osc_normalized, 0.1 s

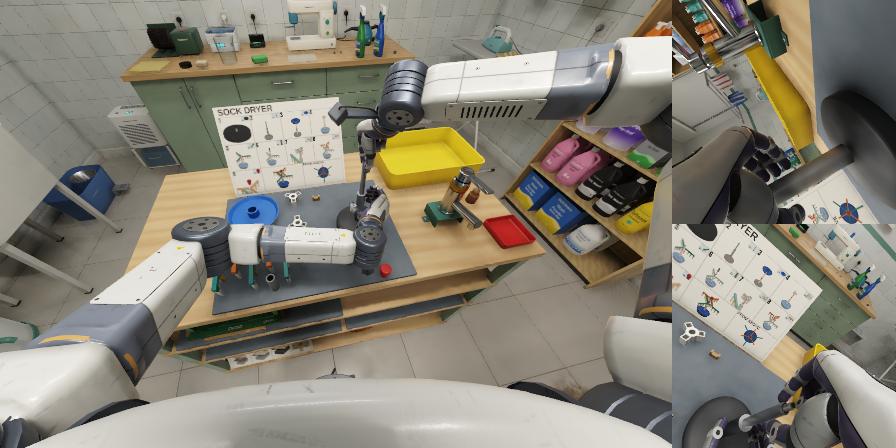R 593 -93 255, 0 -1 -100, 99 15 0, 10, tips 15 29 124, 15 65 125, 7 44 74, -10 40 66, -22 39 59. L 589 -94 120, 87 41 -28, -41 91 7, 40, tips 15 -19 124, 21 -75 126, 4 -75 125, -13 -75 122, -28 -76 110. Camera 126 -3 596, 63 -2 -78, -4 -100 0

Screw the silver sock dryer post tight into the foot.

[0.002, 0.003, -0.001, 0.000, 0.001, 0.245, 0.79, 0.000, 0.000, 0.000, 0.000, 0.000, 0.000, 0.000, 0.000, 0.000, 0.000, 0.000, 0.000, 0.000, 0.000, 0.000, 0.000, 0.000, 0.000, 0.000, 0.000, 0.000, 0.15, 0.000, 0.000, 0.000, 0.000, 0.000, 0.000, 0.000, 0.000, 0.000, 0.000, 0.000, 0.000, 0.000, 0.000, 0.000]
